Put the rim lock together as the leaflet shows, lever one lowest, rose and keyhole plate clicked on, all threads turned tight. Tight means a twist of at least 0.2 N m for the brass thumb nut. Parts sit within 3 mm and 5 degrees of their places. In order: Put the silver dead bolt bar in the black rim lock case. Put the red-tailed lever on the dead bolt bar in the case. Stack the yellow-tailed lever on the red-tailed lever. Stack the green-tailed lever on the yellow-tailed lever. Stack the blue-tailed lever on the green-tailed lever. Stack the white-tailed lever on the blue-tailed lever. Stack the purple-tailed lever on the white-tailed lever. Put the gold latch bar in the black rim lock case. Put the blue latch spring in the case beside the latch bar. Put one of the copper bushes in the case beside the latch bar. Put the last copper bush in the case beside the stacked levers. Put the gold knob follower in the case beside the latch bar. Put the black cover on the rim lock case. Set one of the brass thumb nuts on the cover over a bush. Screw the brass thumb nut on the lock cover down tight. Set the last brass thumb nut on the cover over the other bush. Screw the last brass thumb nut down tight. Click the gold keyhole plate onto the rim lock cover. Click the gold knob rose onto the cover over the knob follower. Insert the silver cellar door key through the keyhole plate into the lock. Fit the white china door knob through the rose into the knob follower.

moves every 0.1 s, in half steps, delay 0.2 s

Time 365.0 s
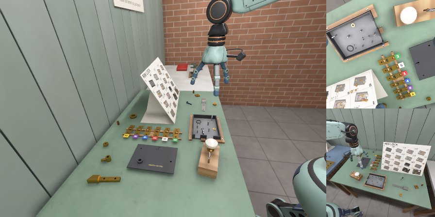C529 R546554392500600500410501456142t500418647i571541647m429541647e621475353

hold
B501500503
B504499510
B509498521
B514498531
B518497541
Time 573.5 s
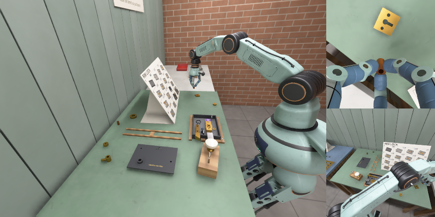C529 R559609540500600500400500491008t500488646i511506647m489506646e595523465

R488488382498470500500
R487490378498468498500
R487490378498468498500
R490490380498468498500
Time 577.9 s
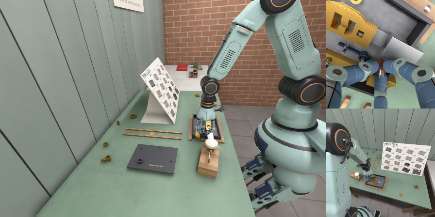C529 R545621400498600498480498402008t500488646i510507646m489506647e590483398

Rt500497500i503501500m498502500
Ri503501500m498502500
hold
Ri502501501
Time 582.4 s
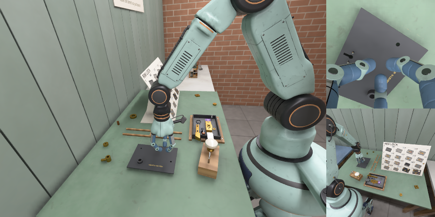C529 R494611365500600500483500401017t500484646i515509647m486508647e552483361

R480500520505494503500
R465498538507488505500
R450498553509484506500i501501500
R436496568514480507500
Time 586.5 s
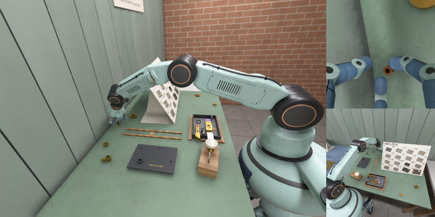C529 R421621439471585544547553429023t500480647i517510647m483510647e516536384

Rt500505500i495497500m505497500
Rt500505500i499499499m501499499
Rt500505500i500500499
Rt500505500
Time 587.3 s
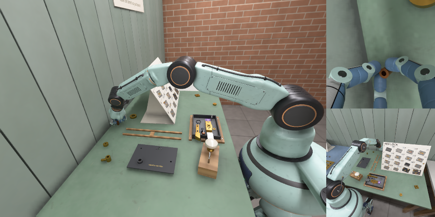C529 R421623439470585544547553429009t500493647i514507647m487507647e515537384

hold
Rt500503498i493497497m506497497
hold
Rt500503499
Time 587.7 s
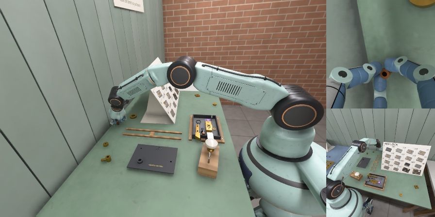C529 R421623439470585544547553429007t500493646i513506647m488506646e515537384

Ri493498497
hold
R500496500
R500492500
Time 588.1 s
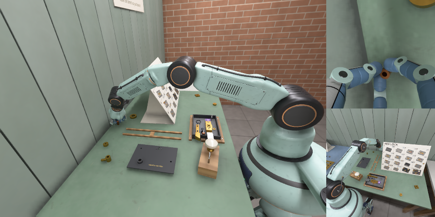C529 R421623439470585544547553429007t500494646i513506647m488506646e515537384

R500488500
R500488500
hold
hold
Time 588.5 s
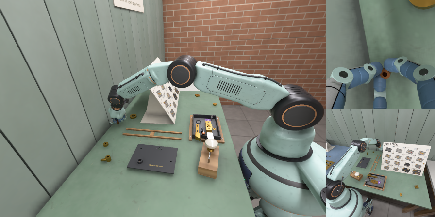C529 R421621439470585544547553429006t500494646i513506647m488506646e516536384

hold
R497498486
R494498471500498498500
R490500449499494496500
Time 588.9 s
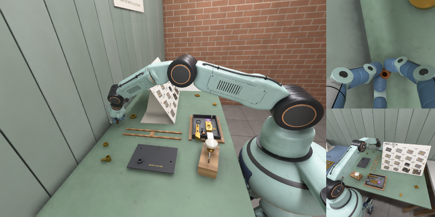C529 R421620439471585544547553429006t500494646i513506647m488506646e516536384

R486500433497494495500
R484500422495494495500
R485500417495492495500t500502499i492498497m507498498
R485500415497492495500
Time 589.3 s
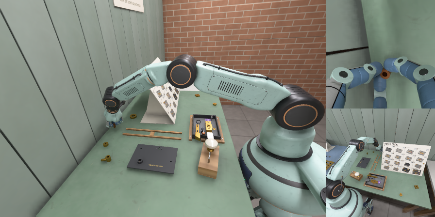C529 R418620427471586542551550430006t500494646i513506647m488506646e515535379

R485500417497492495500
R489500425495492495500
R499500437495492495500
R524498456495492495500
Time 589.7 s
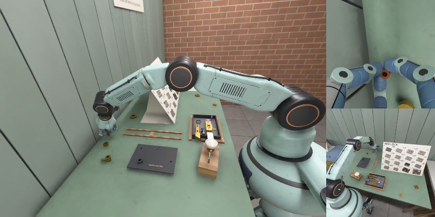C529 R415620409472588538557547432006t500494646i513506647m488506647e513535371

R551500471495490495500t500501499m507499496
R569498480495490495500
R580498484494490493500
R579498486493490493500
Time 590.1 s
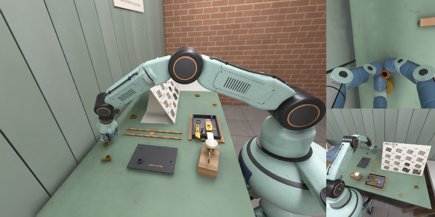C529 R424620399473591532564542435007t500494646i513506647m488506646e517523368

R573500487493490493500
R553500491
R534500495497496496500t500501500
R516500497
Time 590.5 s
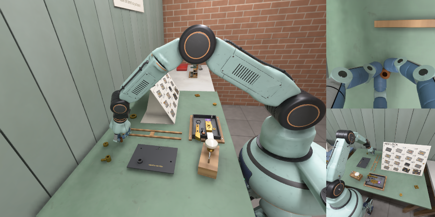C529 R438620396474593527569537438007t500494646i513506647m488506646e523512368

hold
hold
hold
R500508500502500500500
R500514500504500501500i492498496
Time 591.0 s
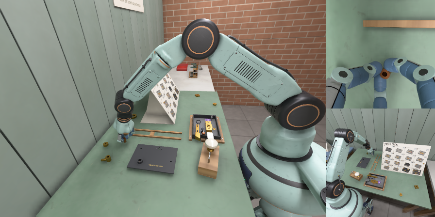C529 R441620396475593526571536439007t500494646i513506647m488506646e525509368

R500516498
R502512498502500500500
R502508500
hold
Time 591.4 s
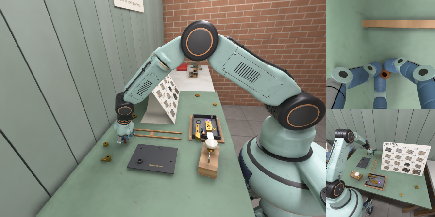C529 R441623395474593527570537440007t500494646i512506646m488506646e524510368

Rm507499498
hold
Ri494499497m505499498
Rt500501500i498500499m502500499
Rt500499500i501501500m499501500
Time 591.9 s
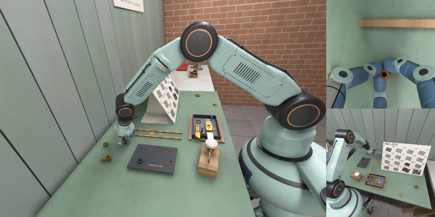C529 R442623395475593528571537440006t500494646i512506646m488506646e524511367

Rt500497500i503502500m497502500
Rt500494500i504503500m496503500
hold
Rt500493500i500501500m499501500
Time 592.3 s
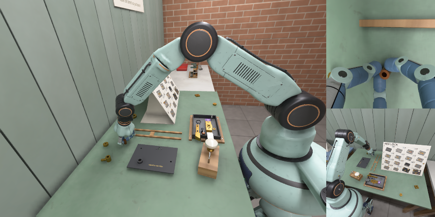C529 R442624395475593528571537440010t500492646i514507646m486506646e524511367

Ri498499500m502500500
Ri498499500
hold
hold
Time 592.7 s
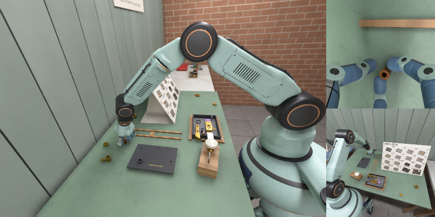C529 R442624395475593528571537440018t500484646i516509646m484508646e524511367

R500486500
R500474500t500497500i503502500m497502500
R500468500498502500500
R500468500496506499500
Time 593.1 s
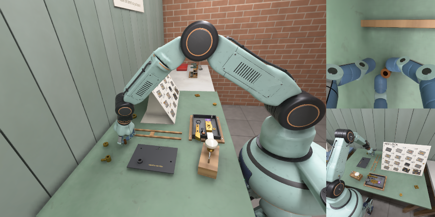C529 R441622395475593528571537440017t500483646i515508646m486508646e524510367

R500474500487518495500
R500484500478528492500
R498488500474534491500
R500488500473538487500
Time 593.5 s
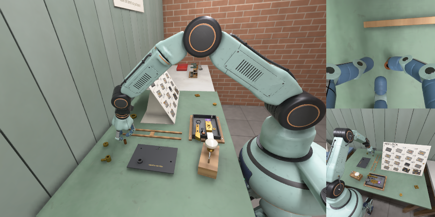C529 R442616395479595524565531431024t500480646i517510646m483510646e526508368

R500486498472540485500
R500488498474538485500
R500494500481530488500
R502502502487522488500
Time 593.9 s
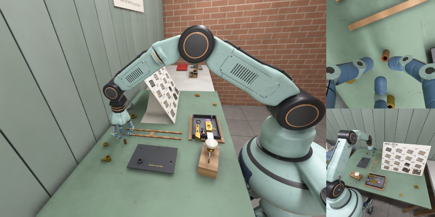C529 R442613395493599508544511411024t500480646i518510646m483510646e523512372

R502512500493512493500
R500518500
R500514500
hold
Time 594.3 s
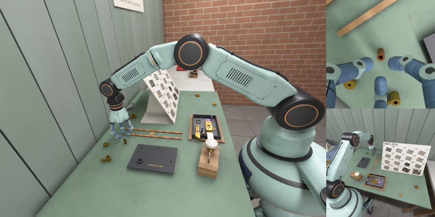C529 R443614394500600500531500405024t500480646i518510646m483510646e521518374

hold
R500510500
R500520500
R500526500
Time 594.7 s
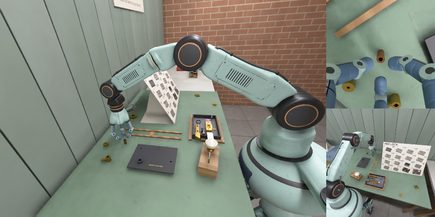C529 R443615394500600500532500405024t500480646i518510646m483510646e520519375

R500526500t500504500i496498500m503498500
R500522500
R500518500t500504500i496498500m503498500
R500510500t500504500i496498500m503498500
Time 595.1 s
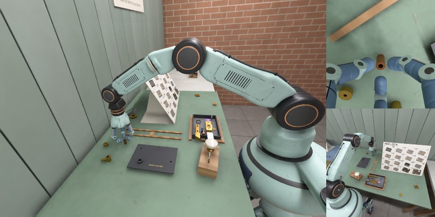C529 R443621394500600500532500405020t500483646i516509646m484509646e519521375

R500504500t500504500i496498500m503498500
Rt500504500i496498500m504498500
Rt500504500i496497500m504498500
Rt500502499i497498498m502499499
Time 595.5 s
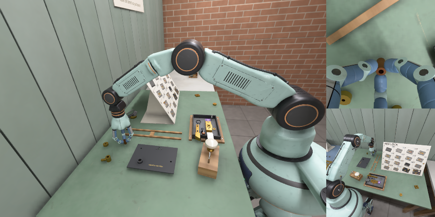C529 R443623394500600500532500405011t500487647i512507647m487507647e519522375

Rt500505497i493496495m506496496
Rt500508495i489494493m510494493
hold
hold
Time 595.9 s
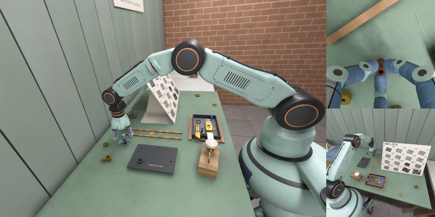C529 R443623394500600500532500405009t500489646i510506646m488507646e519522375

hold
hold
R500490500
R500480500
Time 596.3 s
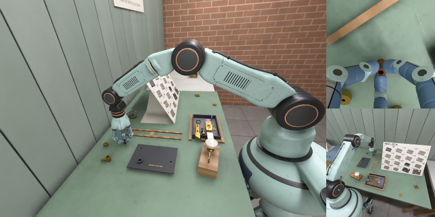C529 R443623394500600500532500405008t500489646i510506646m488507646e519522375

R500474500
R500474500
R500484500
hold
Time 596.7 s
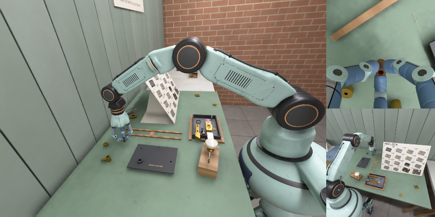C529 R443619394499600500532500405008t500489646i510506646m488507646e519521375

hold
R500486500
R505472503500502500500
R520458506500506500500
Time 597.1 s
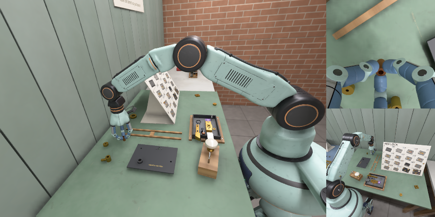C529 R443617394500600500532500405008t500489646i510506646m488507646e520520375

R537456513500512498500
R564466522500520500500
R586482529500526500500
R603488532500532500500
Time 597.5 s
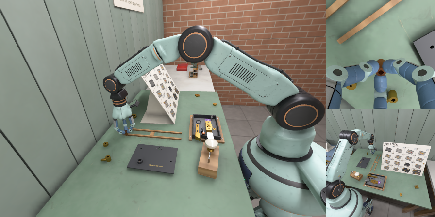C529 R451608397499600500523501403008t500489646i510506646m488507646e527509375

R610488537500536500500
R614488538500536498500i490496495
R616490537500536498500
R616490537500536498500
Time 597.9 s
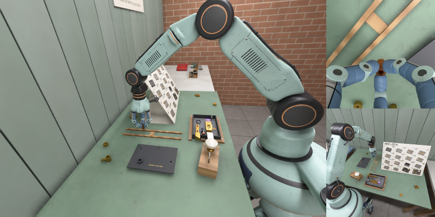C529 R471606404499600500501501400008t500489646i510506646m488507646e537497376

R614490538500536498500
R614490538500536498500
R616490537500536500500
R612490538500536500500
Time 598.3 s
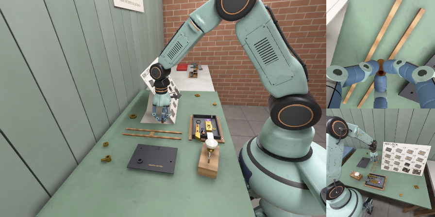C529 R500604413498600500470500405008t500489646i510506646m488507646e556484377

R614490538500536498500
R614490538502536498500
R614490538502536498500
R614490538500536498500
